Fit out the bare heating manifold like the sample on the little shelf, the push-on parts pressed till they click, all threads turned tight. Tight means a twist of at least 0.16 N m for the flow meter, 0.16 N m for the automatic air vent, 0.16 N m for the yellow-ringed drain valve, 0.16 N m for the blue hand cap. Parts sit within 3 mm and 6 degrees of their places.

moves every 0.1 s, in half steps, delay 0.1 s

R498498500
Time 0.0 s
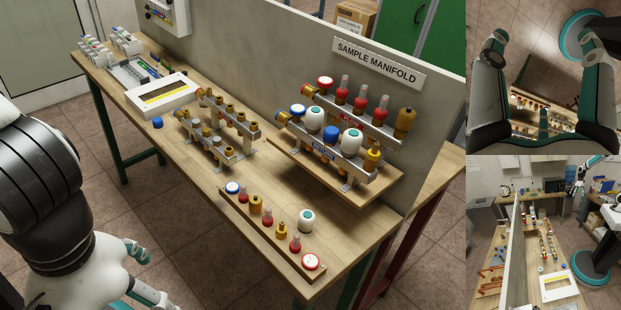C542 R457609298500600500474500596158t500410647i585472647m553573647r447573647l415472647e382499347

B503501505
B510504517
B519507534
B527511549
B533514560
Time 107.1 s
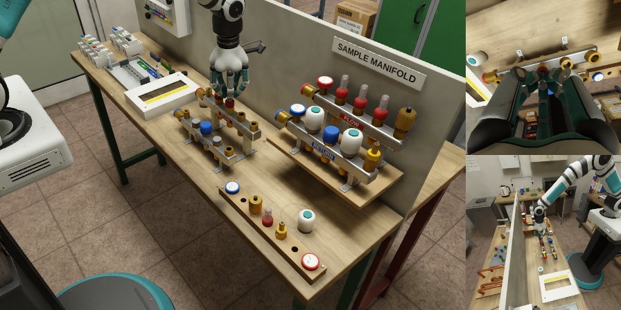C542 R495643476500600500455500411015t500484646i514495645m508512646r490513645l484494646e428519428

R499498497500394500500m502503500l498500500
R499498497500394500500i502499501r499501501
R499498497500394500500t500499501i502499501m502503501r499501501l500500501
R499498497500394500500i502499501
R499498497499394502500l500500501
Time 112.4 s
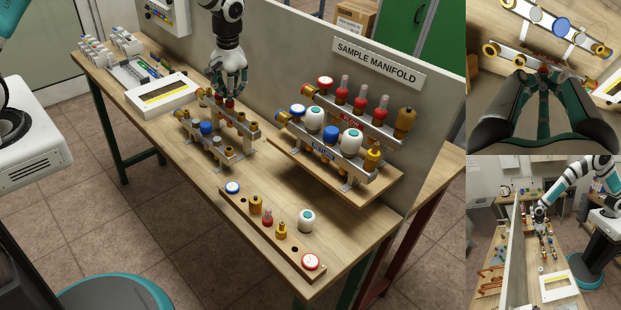C542 R494643476500600500498500600009t500488646i511496645m508509646r493511646l487497646e428519428

R502496494500606500500m477473471r518471474
R502496494500606500500
R500496494500606500500i471512475m475475470r516471474l535505472
R500496496500606500500i471514475m473476471r513470475l535502473
R500496496500600500500i472516475m471478471r509469475l534499474
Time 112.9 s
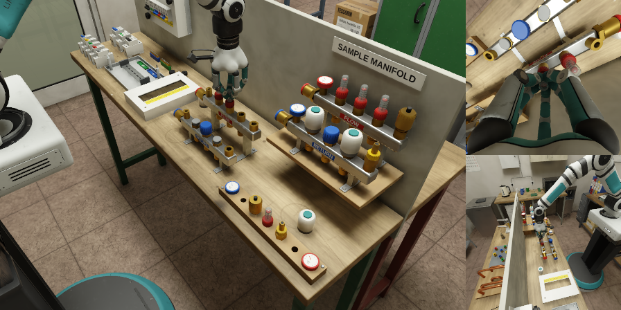C542 R495643476500600500575500567009t500488646i511494645m511507646r497512645l488500646e428520428

R500496496500584500500i473517475r507468476l534496474
R500496496500562500500t501523484i474519475m469481472r504468477l534492475
R501494496500534500500t501523484i474520476m468483473r502468478l534490476
Rt501523484i475522476m467483473r501467478l534489476
Rt502523484m467484473l534488476
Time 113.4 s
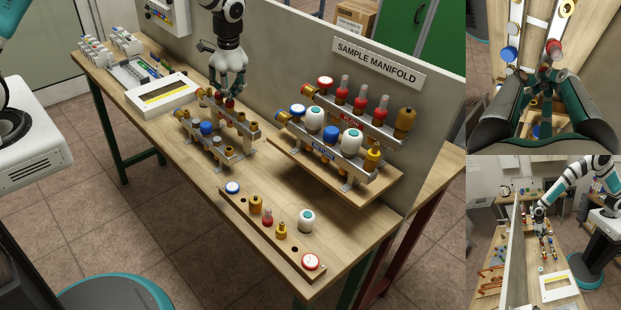C542 R495644476499600499600501499010t500488646i510492645m513504645r502513644l489502645e428520428

Rt502523483i475523475m466484472r500466477l534487475
R499494497501506498500t502523484i475524475r499466477l534485475
R499494497501522498500t502523484i476525475m465485472r498465477l535484475
R501494496501532498500t502524483i476526474m464485472r498464476l535482474
R501494496501524498500t503523483i476527474m464486472r497464476l535480474
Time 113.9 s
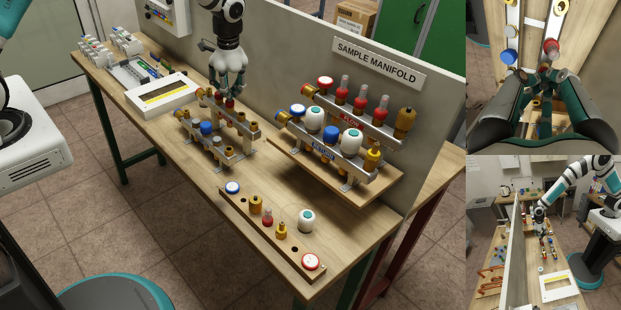C542 R495644476500600500599500489010t500488646i510492645m513504645r502513644l489503645e428520428

Rt503523483i476528474m463487472r496463476
Rt503524483i477529474m462487472
R501494496t503524483m462487471r497462475l536478474
R501494496500504500500t502516490i480519482m472487480r500472483l529490481
Rt500504498i496505497m494497497r500494497l506498497
Rt500499500i501500500m500501500r500501500l499500500
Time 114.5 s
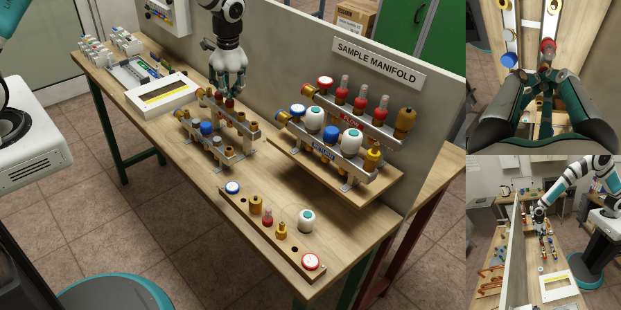C542 R495644476499600500598500483010t500487646i510491645m513503645r502513644l489504645e428520428

R501494496501504498500m500501500r499501500
R501490496501504498500t500500499m499502500l500499500
R499474497i500501499m499501499r498500500l500499499
R500456494t500498499i502500499m501503499r497502500l497498499
R501444485500498500500t500493499i508500499m502510499r492505501l491493500
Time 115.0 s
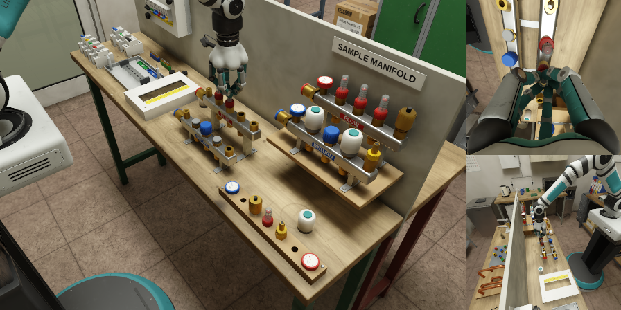C542 R495640476500600500598500480015t500484646i513490646m515506646r501515644l487504645e427519427

R507448470499492502500t500491500i511500501m502513501r488506502l489491501
R515464444499482502500i508501502m500511502r489504502l491492502
R524482419500472500500m499507502r492502502l495495502
R528498402500466500500i502501501r495501501l498497501
R530510396500464500500i501501500m499502500
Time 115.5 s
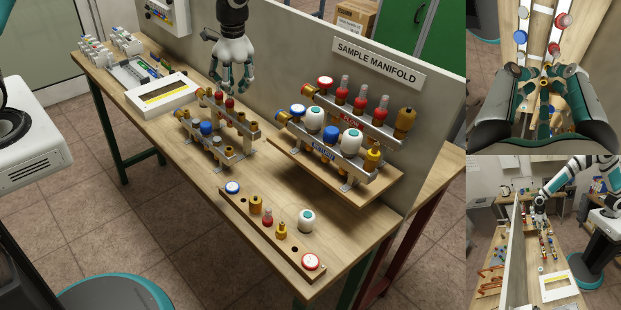C542 R499631463500600500600500496032t500475646i523491647m515519647r488520646l476494646e425513420

R530518396500464500500l500499500
R529522398500464500500
R529524400500464500500
R527528399498464499500
R527530399498464499500
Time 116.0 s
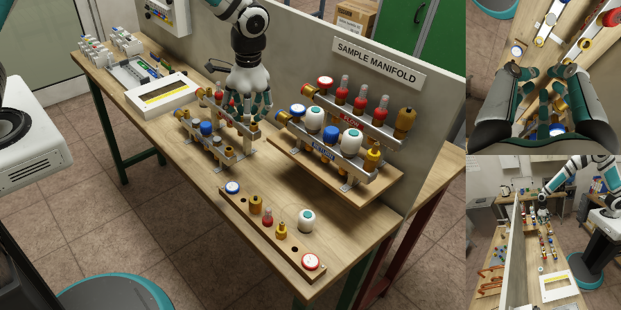C542 R507637436500600501596500529034t500475646i524492647m515520647r486520647l476493647e429513410

R529530400498464499500
R529530400500464500500
R528532402500464500500
R527534403499464497500
R527536403499464497500
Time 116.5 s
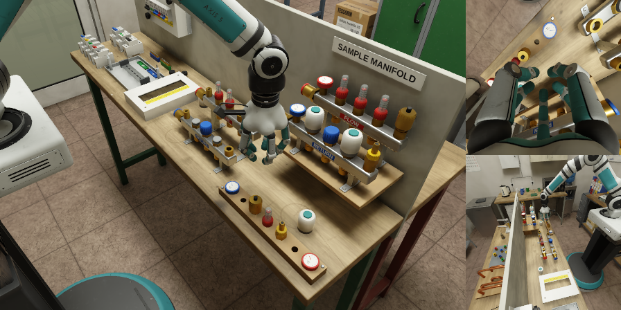C542 R515645409499600500581500559034t500475646i524492647m515520647r486520647l476493647e437517400

R525538403500464500500
R525540405500464500500
R525542409498464499500
R524542419498468499500
R516542440499480497500
